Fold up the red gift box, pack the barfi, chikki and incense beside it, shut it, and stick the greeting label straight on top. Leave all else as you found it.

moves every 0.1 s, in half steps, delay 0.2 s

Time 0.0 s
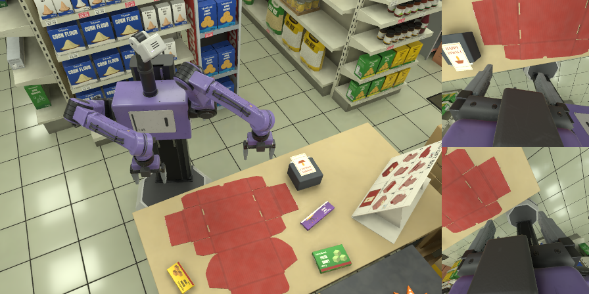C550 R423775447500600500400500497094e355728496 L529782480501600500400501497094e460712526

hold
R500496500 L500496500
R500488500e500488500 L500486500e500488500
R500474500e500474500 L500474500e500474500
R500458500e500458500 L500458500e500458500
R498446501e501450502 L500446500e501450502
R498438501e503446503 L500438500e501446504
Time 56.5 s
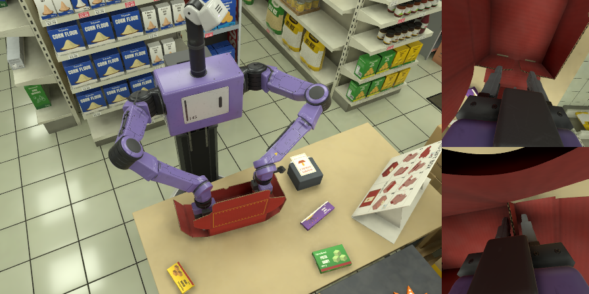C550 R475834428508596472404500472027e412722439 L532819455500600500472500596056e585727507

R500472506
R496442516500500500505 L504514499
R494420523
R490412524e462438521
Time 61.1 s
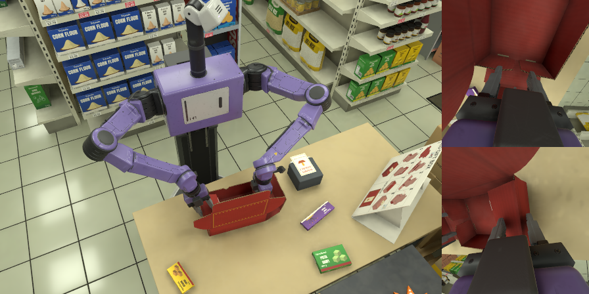C550 R475821439535592482408530473046e391717444 L532819454500600499472501596056e585727507

R500538492471502531500
R500538494481502528496
R494528493491500519500
R490520493497500511488
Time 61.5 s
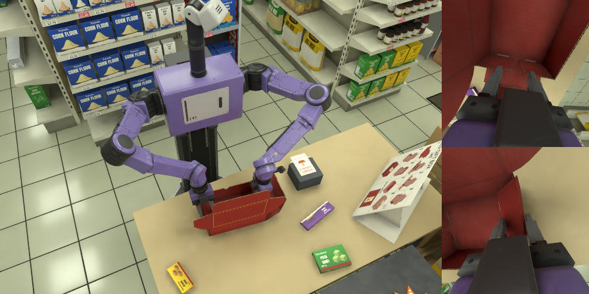C550 R475827438518591463404507472041e406718440 L532819454500600499472501596056e585727507

R483512492
R483514492501500502490
R484526494501500502487
R490540494
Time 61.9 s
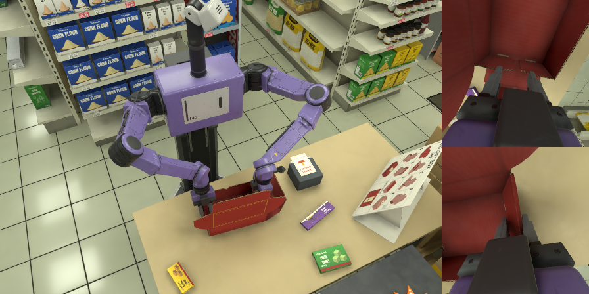C550 R474829437512591461404500472027e412719439 L532819454500600499472501596056e585727507

R495550497
R496548495
R497534497
R497526497
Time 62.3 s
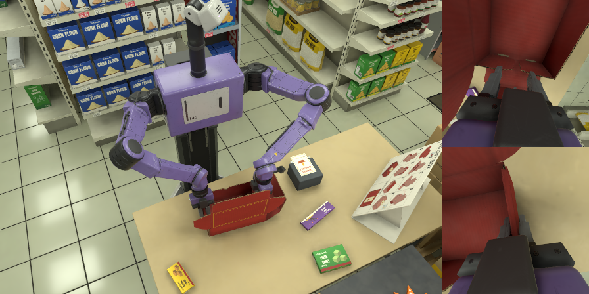C550 R473834437512591461404501472018e412723439 L532819454500600499472501596056e585727507

R497512497
R498498494498500501503
R498494494
R498496494496498499488
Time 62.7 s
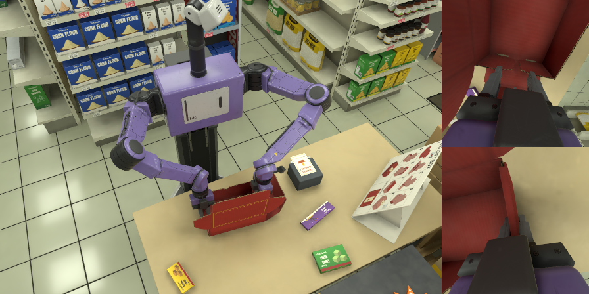C550 R473835437511592462404500472020e413723439 L532819454500600499472501596056e585727507

R501498496498498499500
hold
hold
hold
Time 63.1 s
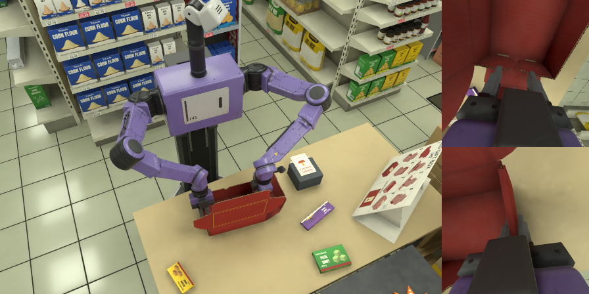C550 R472834437511592461404500472013e413723439 L532819454500600499472501596056e585727507

hold
R501504498
R501512498
R501522498e499522496
R501530498
R501536496
hold
R501530496
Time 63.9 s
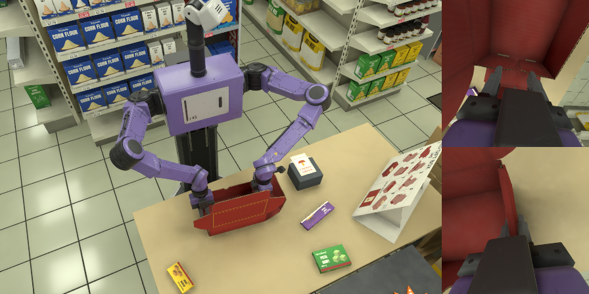C550 R472835437511592461404500472014e412724439 L532819454500600499472501596056e585727507

hold
L503508497
L503476497
L503446497502494499500
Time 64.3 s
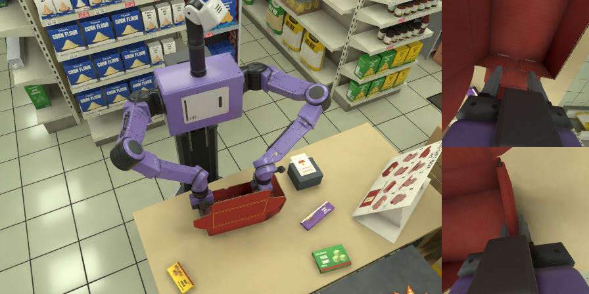C550 R472836437511592462404500472014e413724439 L532819454500600499472501596055e585727507

L501442496500456500500e501460512
L499466496502412499500e495464504
L501490496502378499500e488470495
L503500495502366499500e483470490
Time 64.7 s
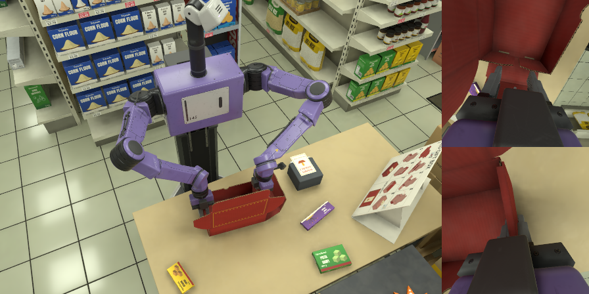C550 R472836437511592462404500472014e412724439 L532812455500600499465501594056e586722509

L500502494500364500500
L505496496501370502497
L523464506499400511500e518464541
L547430518497434519496e552474589
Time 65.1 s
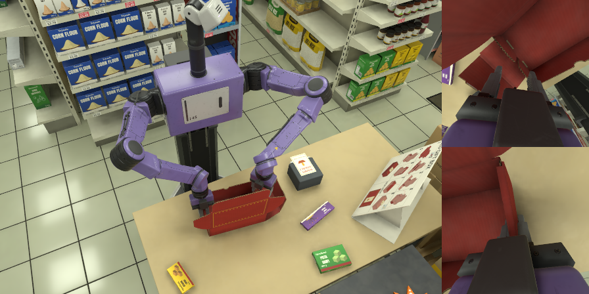C550 R472836437511592462404500472014e413724439 L532811455501600500411501545056e583717508

L574424527493458527500e576496628
L596440531494468529497e578520644
L611472531494470529500e567542643
L621498530493472527500e554558639
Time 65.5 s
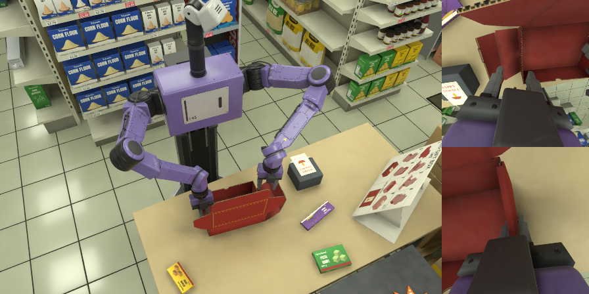C550 R472836437511592463404500472014e413724439 L538802458492600497400492497051e589712519

L628514528493472525500e540570634
L624526525493474525500
L585554515495482518500
L539590506498490509497
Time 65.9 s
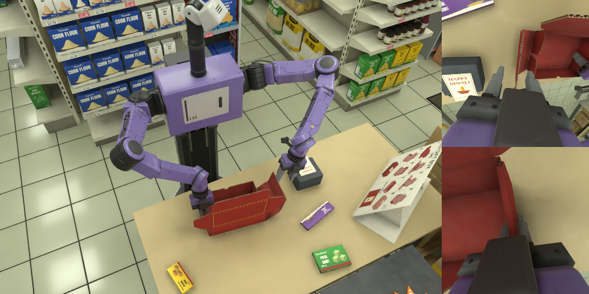C550 R472836437511592463404500472014e413724439 L558798463477597489405475480048e600721544

L494616493
L473618487
L476586488
hold
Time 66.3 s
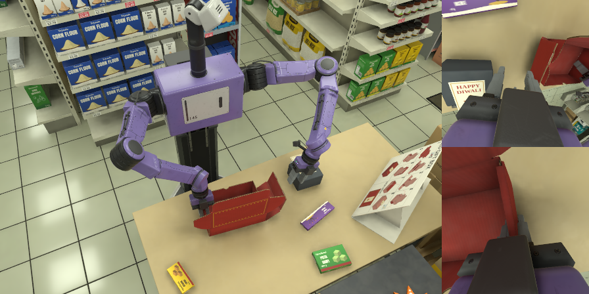C550 R472836437511592463404500472014e412724439 L568810466470594484410467473045e601727550

L496516495
hold
hold
hold
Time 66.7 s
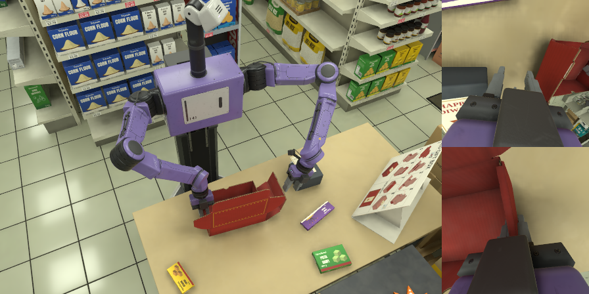C550 R472836437511592463404500472014e412724439 L565821465471594484409467473045e601728543

L501502496
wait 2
R500526494495500497510 L476494488499500504500
R500524494495500497507 L451486481498500509500e498500486
L431478476497500513500
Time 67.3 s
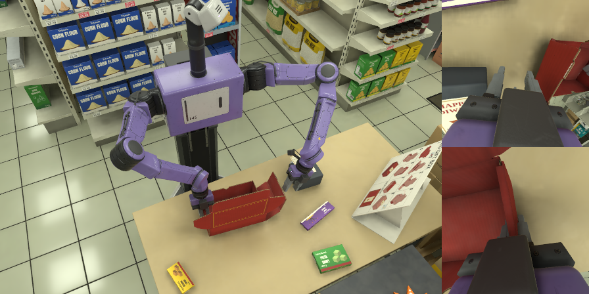C550 R472836437511592463404500472014e412724439 L564821465470594484410467473045e601728543

R500522494 L424476474496500516507
R500522492 L415476472495500518500
L406480468495500518500
L399492466492500517500e488500449
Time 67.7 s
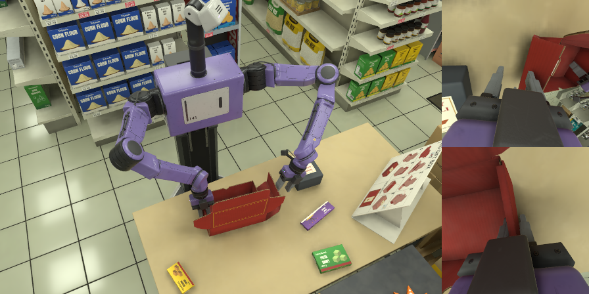C550 R473836438512592464404501472021e412724439 L553817461464592482412460474052e600728540

L399504466491496511500e484500442
L408516470487492497500
L425522476485490483492
L451526483484490471500e457452423
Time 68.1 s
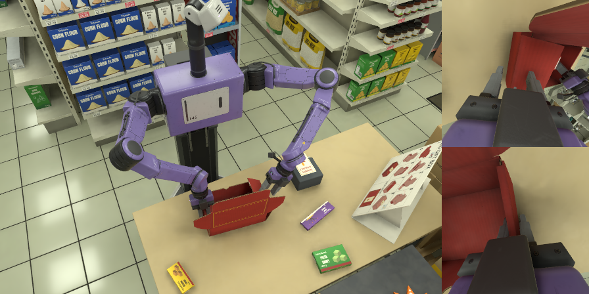C550 R473836438512592464404501471021e412724439 L534816456458587476416452475052e597726529

R498520492 L476528490485490463500e458460431
R498516492 L494530493488492458500e459478437
R498512492 L501530496489492453500e459492437
R498510492 L504534493486494452500
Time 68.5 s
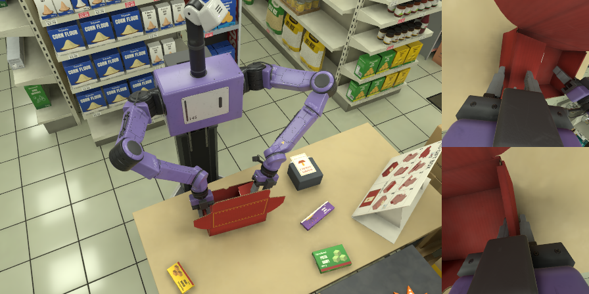C550 R473836438512592464404501471021e412724439 L527820454474591468410465474044e592720519

L504536493487496454500
L504538493492498458500
L505536495499498467497
L510528497502500479500
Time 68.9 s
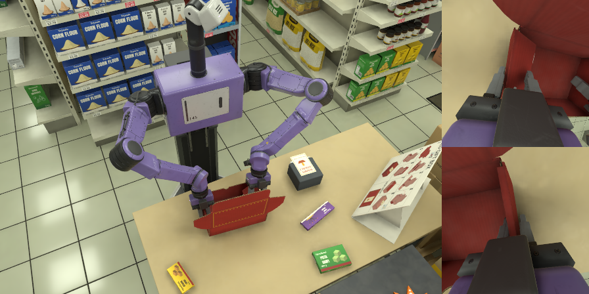C550 R473836437512592463404501471021e412724439 L528825454500592461405488472044e585720508

L515520500503500489488
L518512503
L519516503502500499490
L518528503502500499487
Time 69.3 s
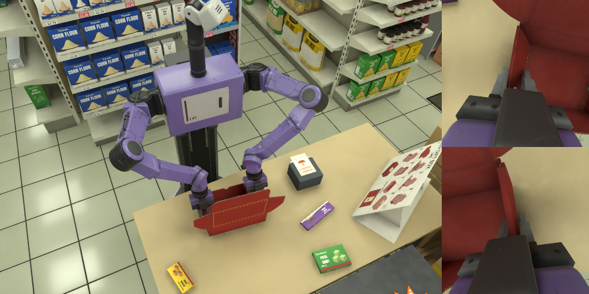C550 R472835437512592462404501472021e412724439 L529829453511591461404500472031e579721501

L513542501
L506550500
L506546498
L506532500
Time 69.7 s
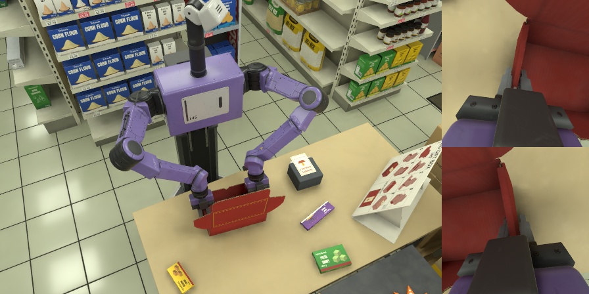C550 R473835437512592462404501472021e412724439 L530834454511592461404499472019e579725501

L506526500
L506512498
L506498498
L505494496496500499503
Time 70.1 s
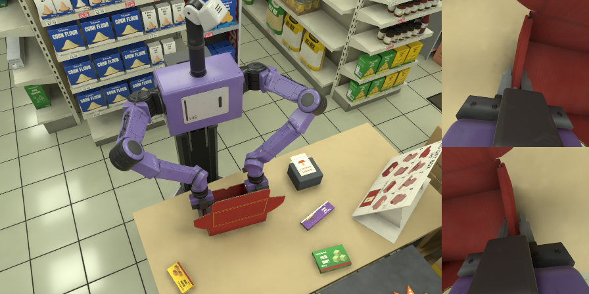C550 R473835437512592462404501472021e412724439 L530835454511592463404500472019e578725500

L505496496496500499491
L503500497496500499488
hold
hold
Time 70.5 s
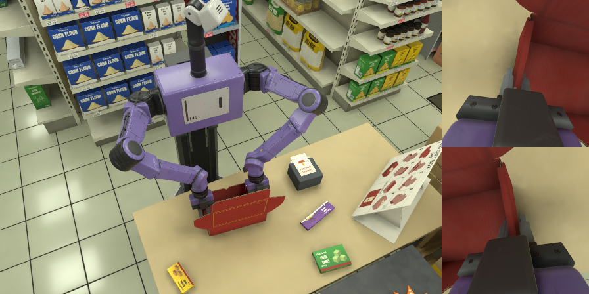C550 R473836437512592462404501472021e412724439 L531834454511592462404500472013e579725500

hold
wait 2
L501512498
L501522498
L501530498
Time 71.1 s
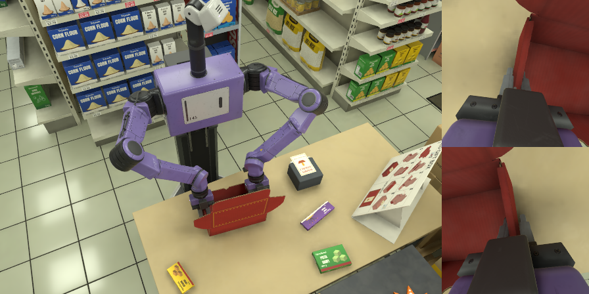C550 R473835437512592462404501472021e412724439 L531834454511592462404500472013e579725500

L501536498
hold
hold
hold
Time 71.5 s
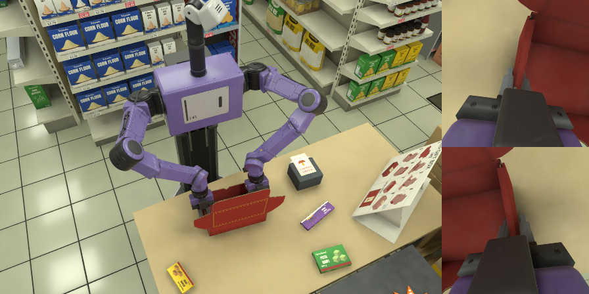C550 R473835437512592462404501472021e412724438 L531835454511592463404500472014e578725500

hold
hold
hold
hold
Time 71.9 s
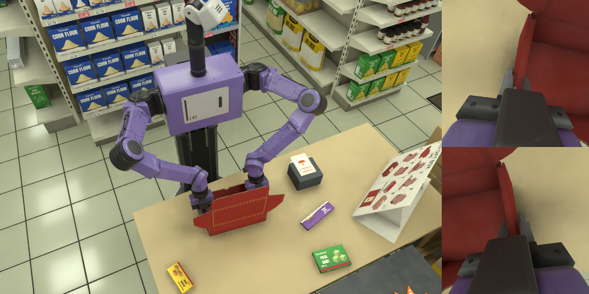C550 R473835437512592462404501472021e412724439 L531836454511592463404500472014e578726500

R500498494496500501506 L503526495496500499510
R499478496498500501500 L503526495496500499507
R497444505507500504500
R495410512521500507500e467422522 L505520495495500497506
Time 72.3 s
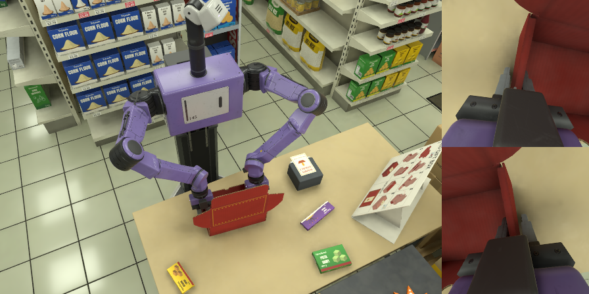C550 R472835437511592462404500472027e412724439 L531836455510592463404500472024e578726500

R496390516532500510500e457408531 L505502495
R492390508539500512513e445422532 L503476497
R467418478534490511500e421458529 L501440504504500501500e510456520
R434454450526478509513e399496524 L496406514518500503500e509424531
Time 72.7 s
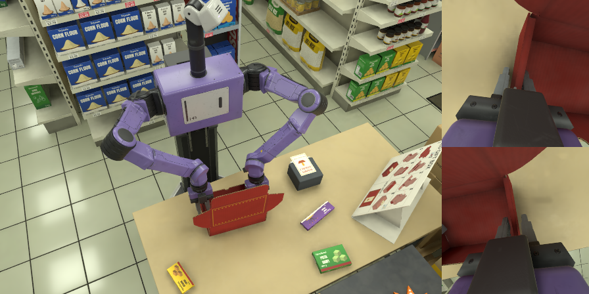C550 R471820439508596473404500472039e407713442 L531836455510593464404499472027e579725500

R405482427519470507500e388522523 L495386518531498508500e505410540
R392494418517468508513e395532526 L494386516536496511506e506420542
R391496415514468506500e408534528 L519416507530484512500
R394498413513468509513e424534526 L549456503518470512512
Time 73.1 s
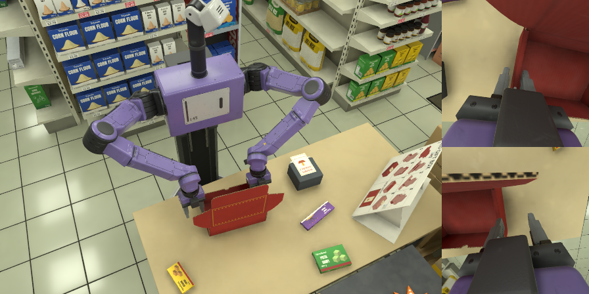C550 R460812431504599489408499460065e392709446 L531820457508596474404500472027e580715505

R397496415513468509500 L573486502508458508500
R400496420512470507500 L582496502504452507506
R428496443508478506500 L582498502504452505500
R460500470 L579498500504452505506e525504539
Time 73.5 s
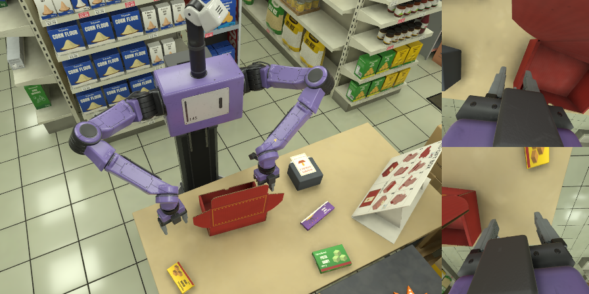C550 R442811416501600497418500443079e377715451 L539812457505599485411498455045e584709513

R487500491501496502500 L579498499503452503500e522506535
L580498498504452505506e519508530
L579498492504452505500e515506525
L575498487504452505506e511506518
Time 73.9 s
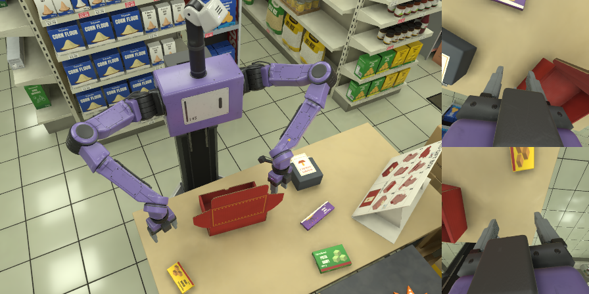C550 R435811410500600500422500437079e373717452 L555812457506599489430497429057e589709521

L569498480503452503500e506506507
L568498475503452503506e504508501
L566498469503454503500
L565498465504454505507
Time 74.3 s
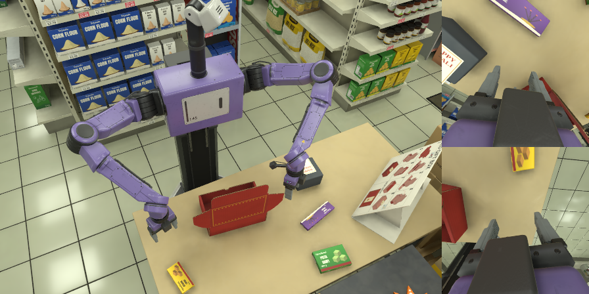C550 R435811410500600500422500437079e373717452 L566811455505600493450496413069e591710523

L563498457502452506500
L559498452502452506506
L558496446503452503500
L555496445503454503506e485522461
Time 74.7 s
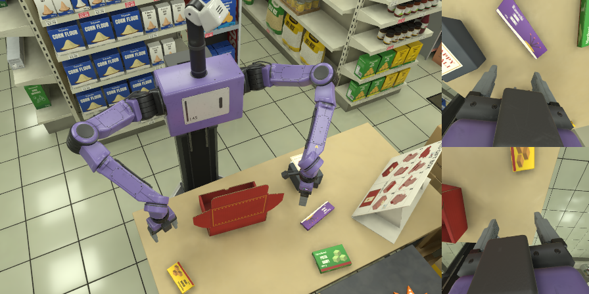C550 R435811410500600500422500437079e373717452 L577811449504600496477497403082e590711521

L555496443501452504500
L555498443501452504506
L555498443501452504500
L551498444501456504500
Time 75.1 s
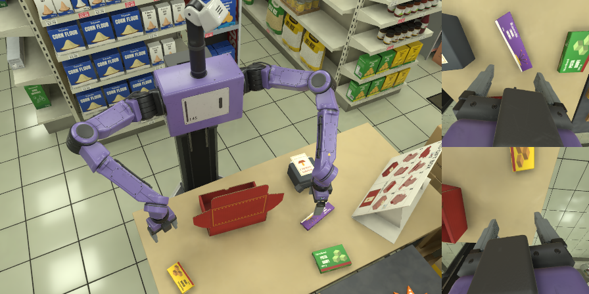C550 R435811410500600500422500437079e373717452 L587810439502600499505499400094e588715515

L535498461501470504500
hold
L505500495500496500500
hold
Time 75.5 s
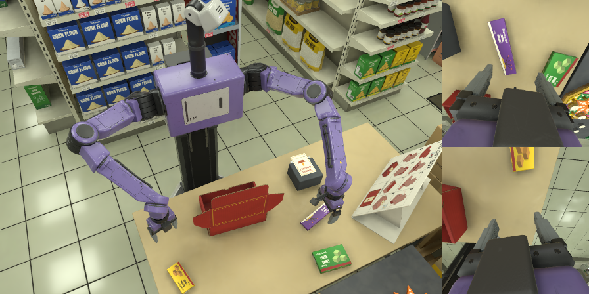C550 R435811410500600500422500437079e373717452 L594810431499600500529501404094e583720507

hold
hold
hold
L501498502
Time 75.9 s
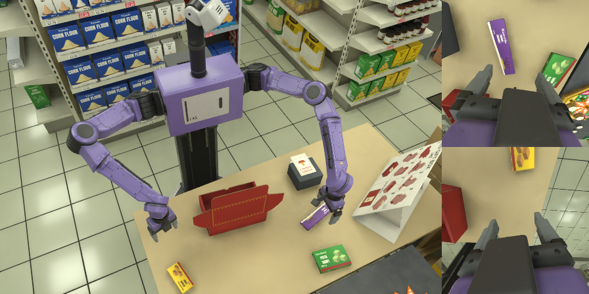C550 R435811410500600500422500437079e373717452 L595810430499600500530500404094e583720506

R499500502
hold
L499500502
hold
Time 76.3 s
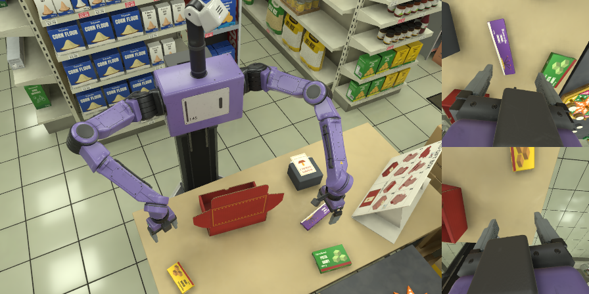C550 R435811411500600500422500437079e373717452 L595810430499600500529500404094e583720506

hold
hold
B504500499
B515500497
B531500494
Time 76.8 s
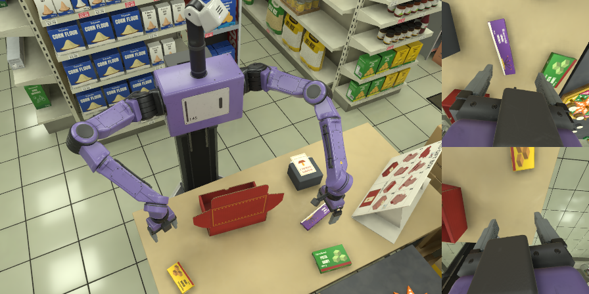C550 R435811411500600500422500437079e373717453 L595810431499600500529500404094e583720506

B545500491
B554499489
B556499489
R500500500 B551500491
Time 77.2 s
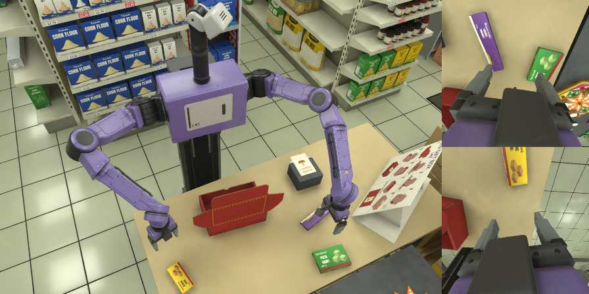C550 R437811398500600500421500439079e376717443 L597810416499600500528500404094e586720494

B540500494
B526500494
hold
hold
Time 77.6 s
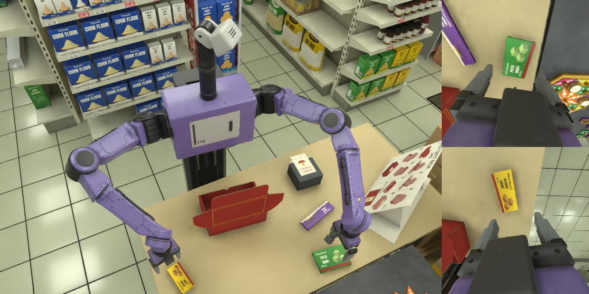C550 R440811379500600501420500441079e380717426 L600811392499600501525501403094e592720471

hold
hold
hold
hold
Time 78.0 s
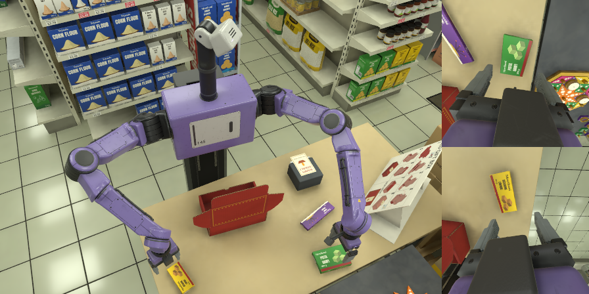C550 R439811380500600500419500441079e380717424 L600810392499600500525500403094e592720467

hold
hold
R531510485 L501524502
R561528466 L502554501
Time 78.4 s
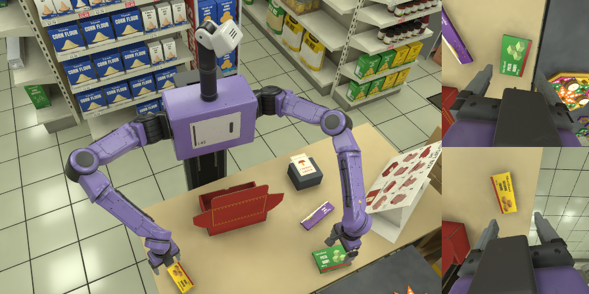C550 R440811379500600500419500441079e380717424 L600810391499600500525500403094e592720468

R568564462 L504580499
R550588471e566538454 L506584498
R523574487e536536473 L502560499499500498500
R508540498498500499500
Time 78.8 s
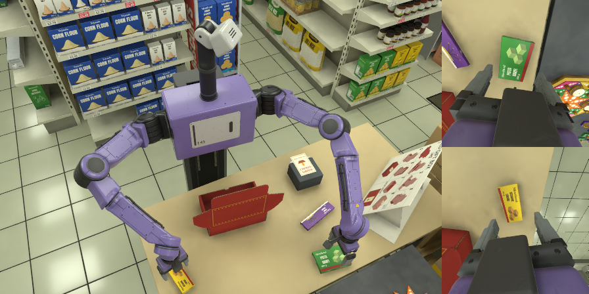C550 R448817374500600501419500441079e389718418 L600819392499600500525501403094e591724466

hold
hold
R500500500 L502500501
hold
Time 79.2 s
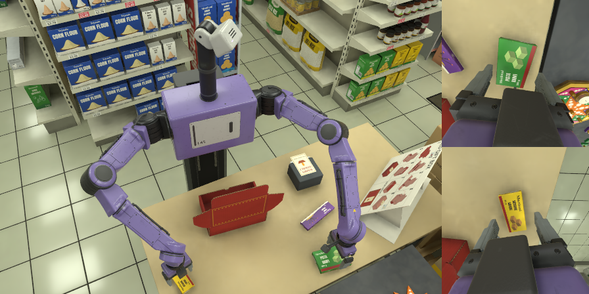C550 R450825374500600500419500441079e394722414 L600824392500600500525500403094e590728464

hold
R497526511 L490526501
R495550520 L484550502500502500500
R496562522 L484562502
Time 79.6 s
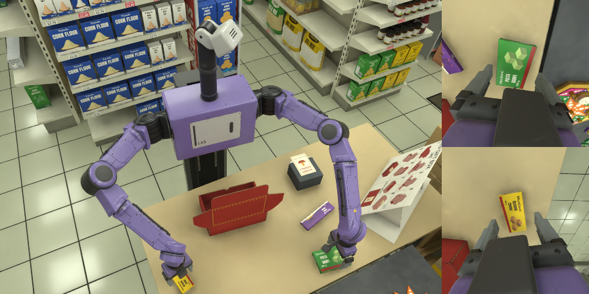C550 R450825373500600500419500441079e394722414 L601825392500600500525500403094e591728464

R499552511 L492554500
R499540504e507522494 L496540499e496530495
R499528502e505522495 L498528501
R498516501 L498516501
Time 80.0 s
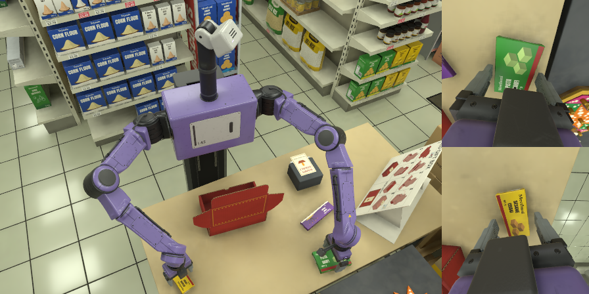C550 R450834376500600500419500441079e396725413 L598834392500600500524500403094e589733462

hold
R500502500 L500502500
hold
R501500502500500500492 L501500502500500500492
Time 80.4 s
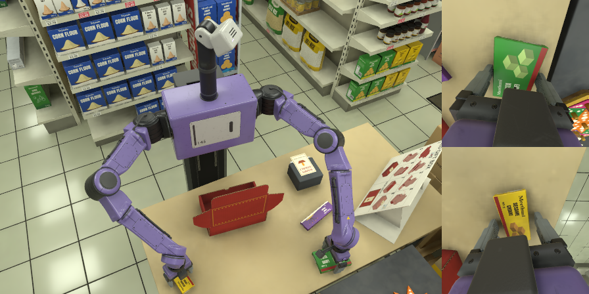C550 R449837376500600500419500441079e396728412 L598837392500600500524500403094e588736461

hold
L500500500500500500492
R500500500500500500492
hold
R500500500500500500492
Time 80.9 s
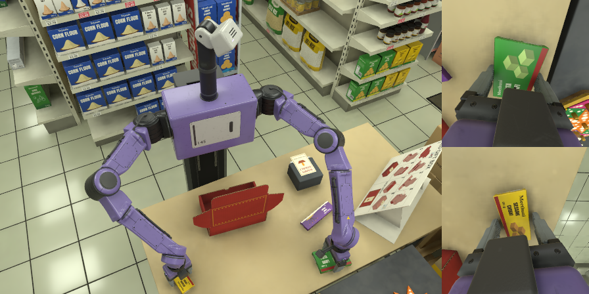C550 R449837377500600500419500441071e396728412 L598837392500600500524500403085e588736462

L500500500500500500492
R500500500500500500492
hold
hold
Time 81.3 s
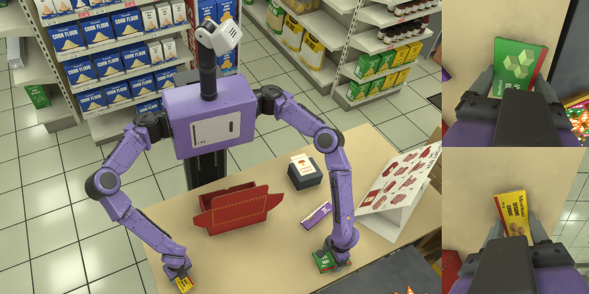C550 R449837377500600500419500441055e396728412 L598837392500600500524500403085e588736461

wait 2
R500452500 L500456500
R496408501500502500500 L499414502
R484378509500506500500e452440534 L494384510498504501500
R465384522500514500500e434446548 L490390522500508500500
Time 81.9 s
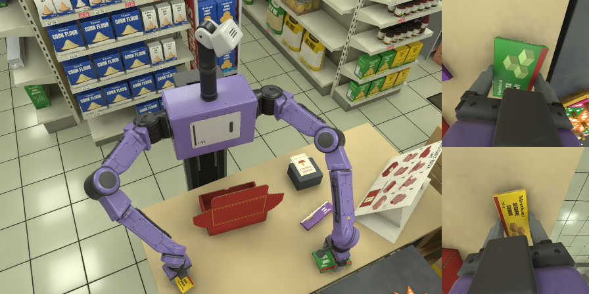C550 R449831376500600500419500441055e394724414 L598832391500600500524500403085e589731463

R443410535500526500500e426464554 L490422522500520500500
R427438543500538500500e420476562 L492454515502532499500
R414460549502546501500e412494571 L494478508502542501500
R413472552502546501500 L497488505500546500500
